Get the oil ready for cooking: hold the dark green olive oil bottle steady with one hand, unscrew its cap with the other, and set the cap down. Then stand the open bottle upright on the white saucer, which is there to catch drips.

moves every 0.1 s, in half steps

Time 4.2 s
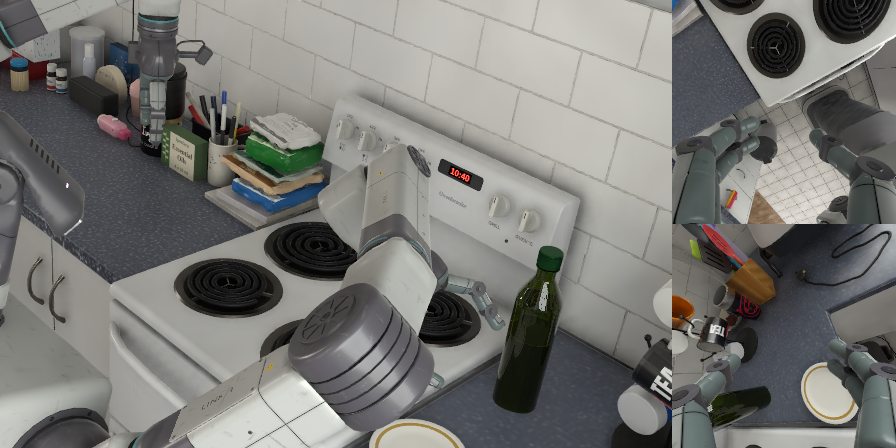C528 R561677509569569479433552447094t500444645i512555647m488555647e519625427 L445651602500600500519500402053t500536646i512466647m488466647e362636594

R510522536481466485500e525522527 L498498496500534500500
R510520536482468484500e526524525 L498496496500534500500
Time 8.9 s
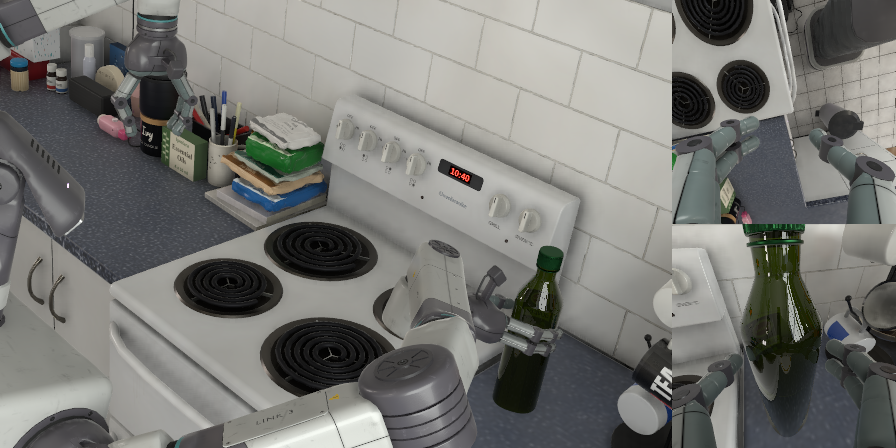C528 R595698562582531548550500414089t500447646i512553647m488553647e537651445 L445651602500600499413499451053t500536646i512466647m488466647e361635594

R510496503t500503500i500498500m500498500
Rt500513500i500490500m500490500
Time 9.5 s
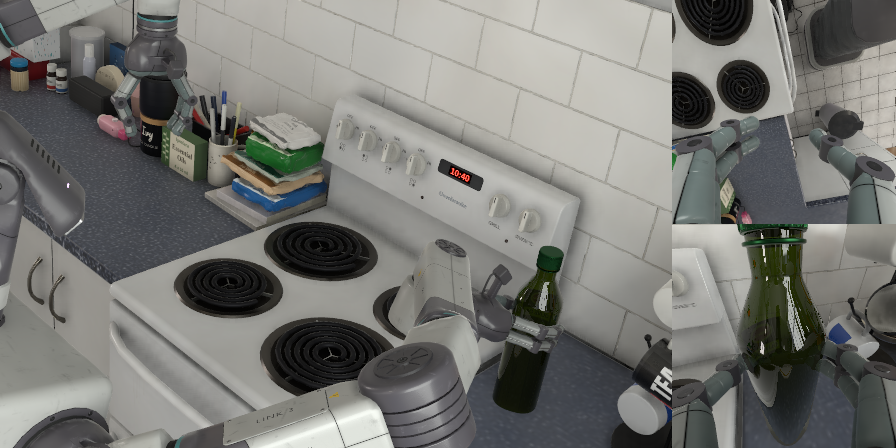C528 R598698563582531548551500414070t500456646i512543647m488542647e537651445 L445651602500600499413499451053t500536646i512466647m488466647e361635594

Rt500531493i500476496m500476496
Rt500535491i500471495m500472495
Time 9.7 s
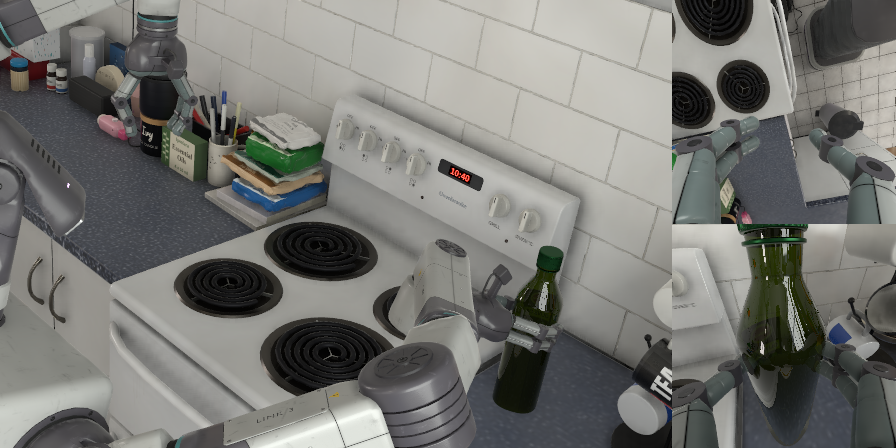C528 R598698564582531548551500414067t500457645i512541646m488541646e537651445 L445651602500600499413499451053t500536646i512466647m488466647e361635594

hold
hold
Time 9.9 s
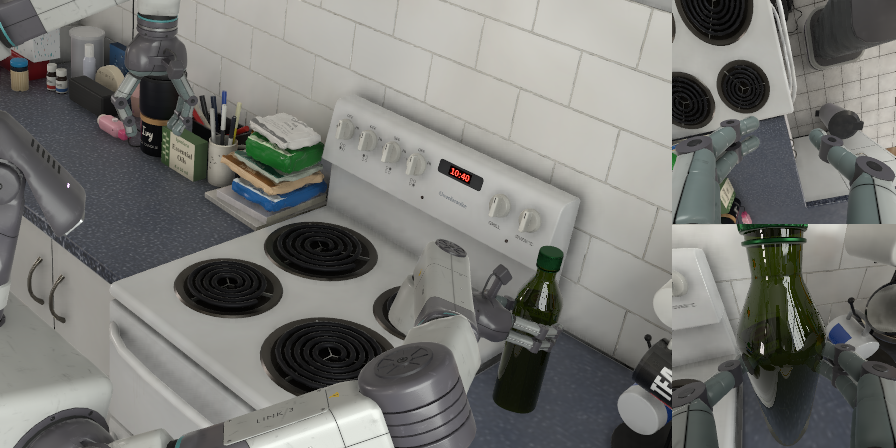C528 R598698563582531548551500414067t500457645i512541646m488540646e537651445 L445651602500600499413499451053t500536646i512466647m488466647e361635594

Rt500535491
R497492498
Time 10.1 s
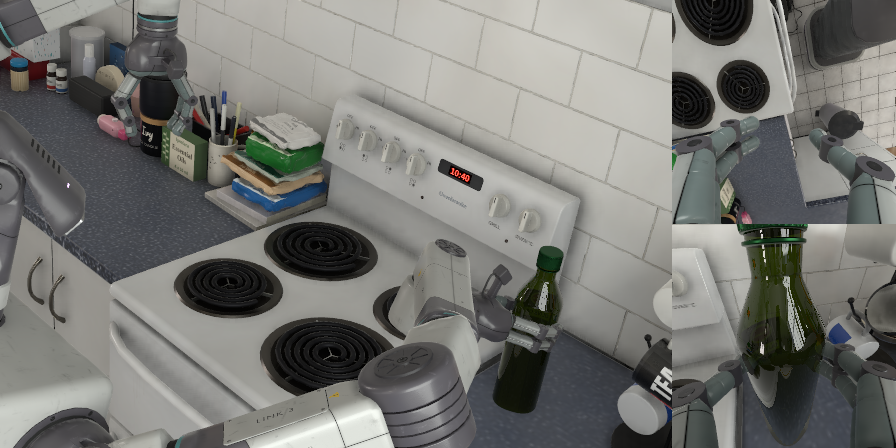C528 R598698563582531548551500414067t500457645i512541647m488540646e537651445 L445651602500600499413499451053t500536646i512466647m488466647e361635594

R494472498
R486448499
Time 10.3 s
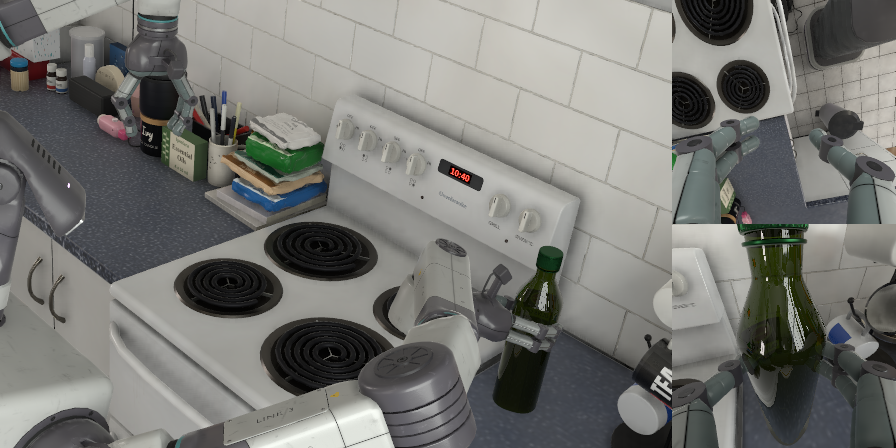C528 R598698563582532548551500414067t500457645i512541647m488541647e536651445 L445651602499600499413499451053t500536646i512466647m488466647e361635594

R468428503
R442426506e496490499
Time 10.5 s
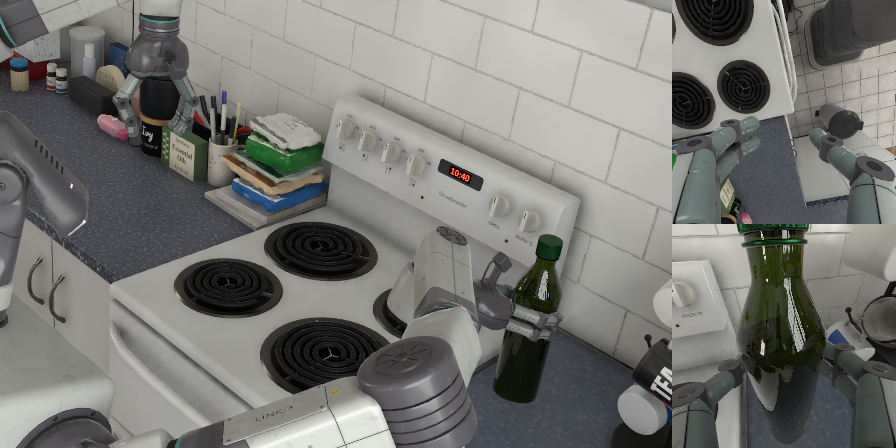C528 R597693564582531548551500414067t500457645i512541647m488541647e535648444 L445651602499600499413499451053t500536646i512466647m488466647e361635594

R414440509501498498500e500500500
R396456510500496500500e496494505
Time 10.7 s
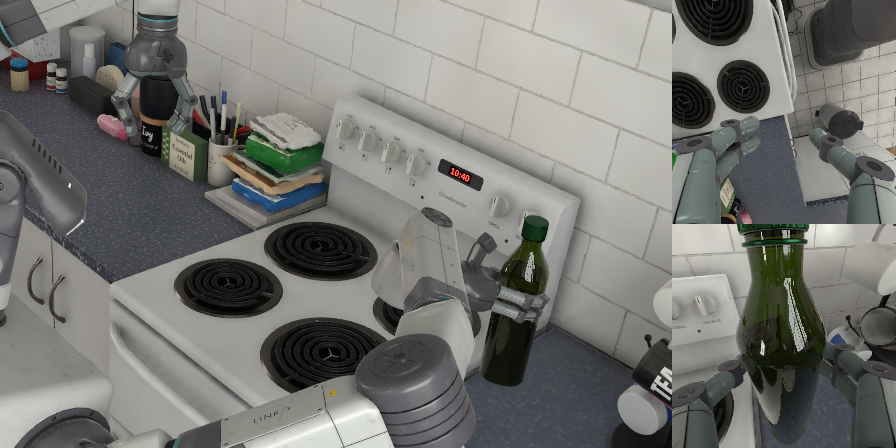C528 R590687564582531548551500414067t500457645i512541647m488541647e535647443 L445651602500600499413499451053t500536646i512466647m488466647e361635594

R386474512500486500500
R383480513500478500500
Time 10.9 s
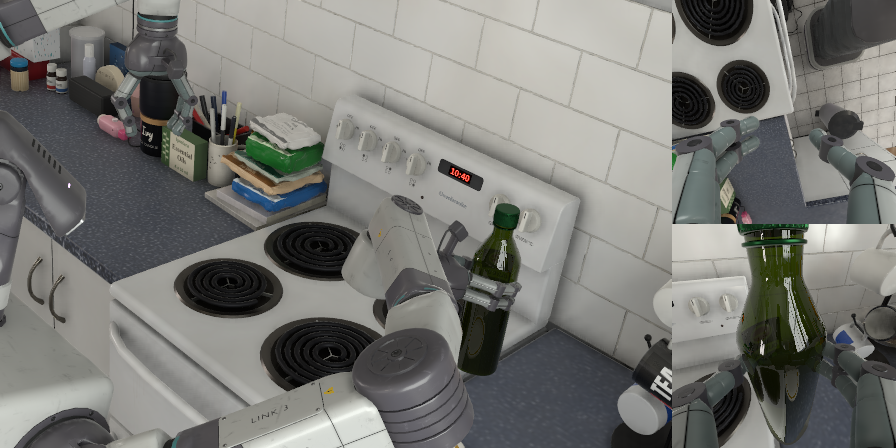C528 R576683566580531552554500416067t500457645i512541647m488541647e534646443 L445651602499600499413499451053t500536646i512466647m488466647e361635594

R384488508500472500500
R384490508500466500500e501500486
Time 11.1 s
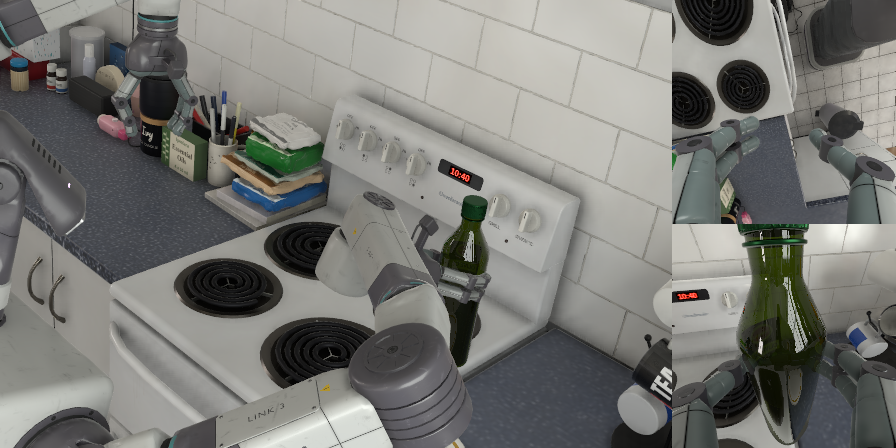C528 R564682568575531559562500422067t500457645i512541647m488541647e533644441 L445651602499600499413499451053t500536646i512466647m488466647e361635594

R383494510502464501500
R386494510502464501500 L501498496
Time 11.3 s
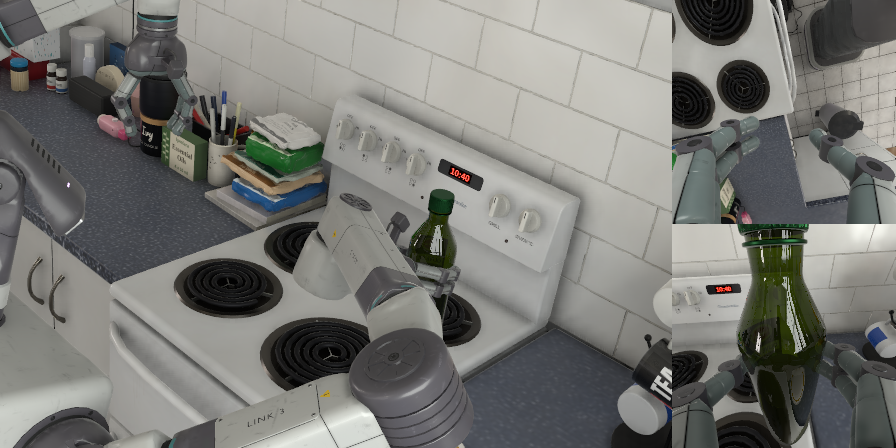C528 R552682569566531568572500430067t500457645i512541647m488541647e534644439 L445651602500600499413499451053t500536646i512466647m488466647e361635594

R385494511500464500500 L506498492
R382494511501464498500 L514496485500502500500
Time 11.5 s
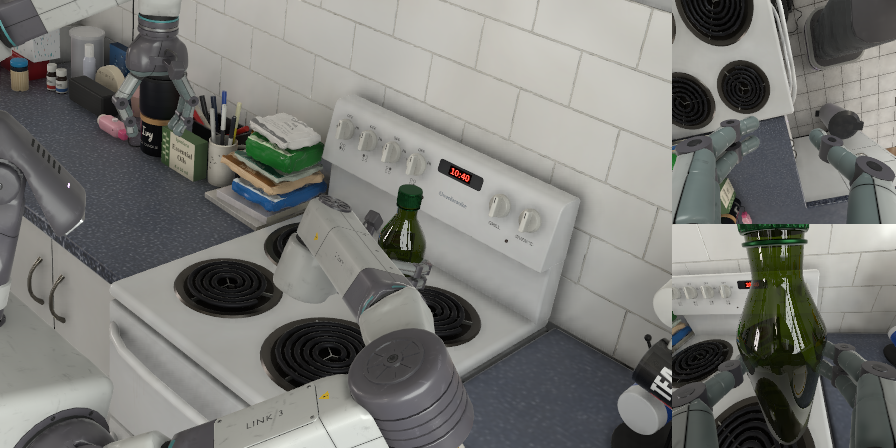C528 R543682571560531574578500437067t500457645i512541647m488541647e533643438 L445651602499600499413499451053t500536646i512466647m488466647e362635594

R382494511500464500500e500500503 L524496476501504498500
R383494510500464500500 L533496470501506498500
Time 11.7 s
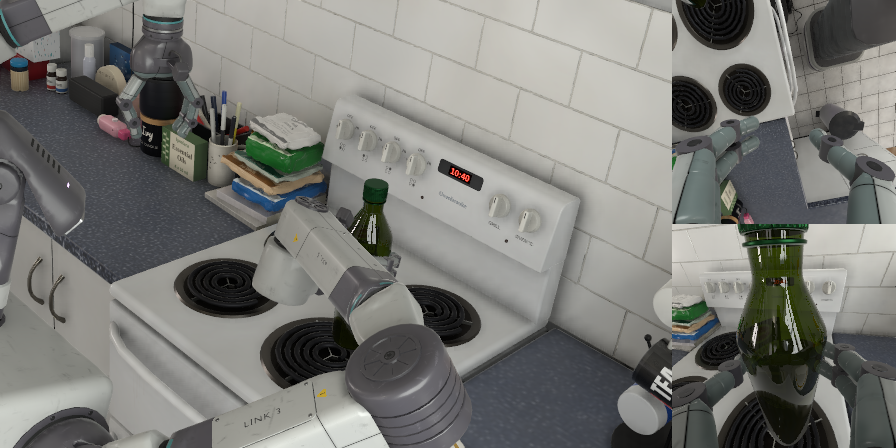C528 R528682573547531582587500450067t500457645i512541647m488541647e533642438 L448651600500600500412500452053t500536646i512466647m488466647e364635594

R389496509500464500500 L544496463500506500500
R383496510500462500500 L552496457500506500500e551482487
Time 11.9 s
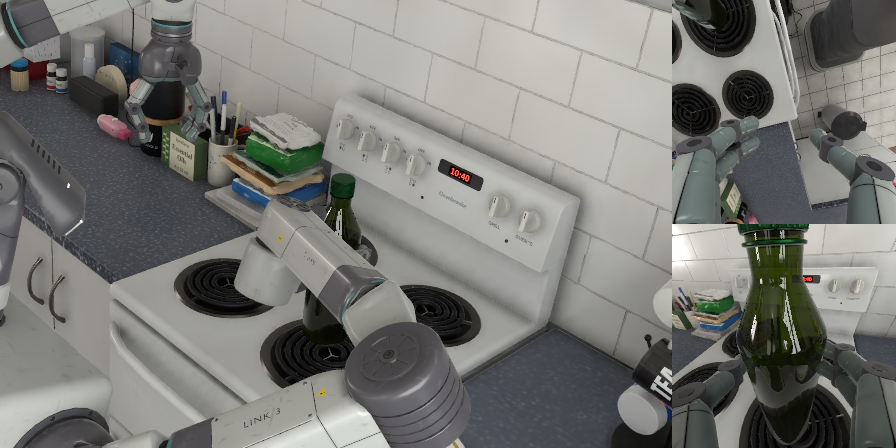C528 R516683574536531588592499462067t500457645i512541647m488541647e532642439 L452651597500600500411500454053t500536646i512466647m488466647e368634593

R387494511500464500500 L555496452500506500500
R386492510502464501500e497504530 L558494452501508498500
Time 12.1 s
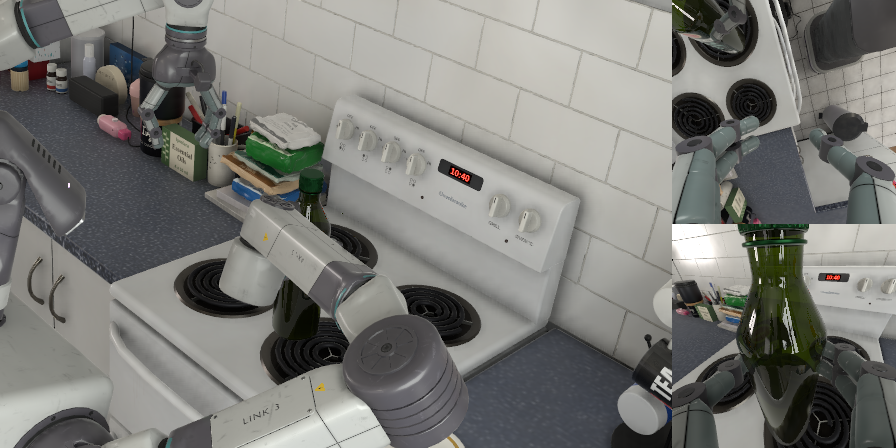C528 R504683576525531592596500474067t500457645i512541647m488541647e532640441 L458651592499600500410499456053t500536646i512466647m488466647e373631591

R390496510502466501500e508524535 L558496452501508498500
R400500511500468500500e511528534 L556496455500508500500
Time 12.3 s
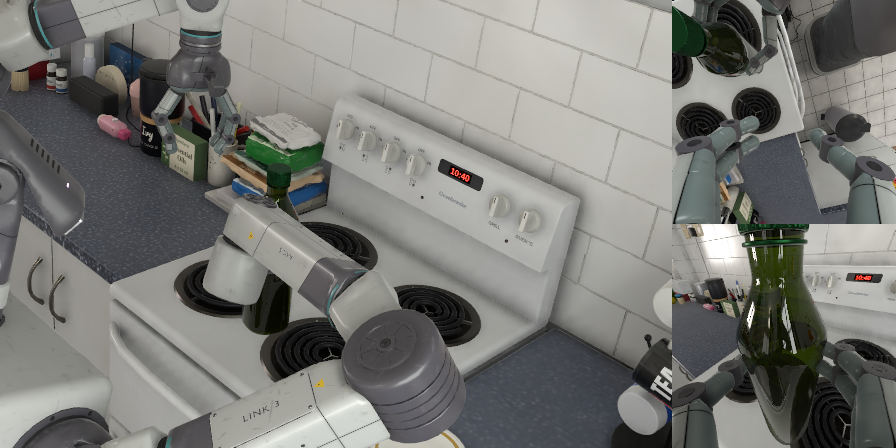C528 R493683577514531594599500485067t500457645i512541647m488541647e532642444 L464650587500600500409500459053t500536646i512466647m488466647e378630589

R423508508500474500500e505520532 L551496458500506500500
R452518503500484500500e503512522 L541496464500506500500
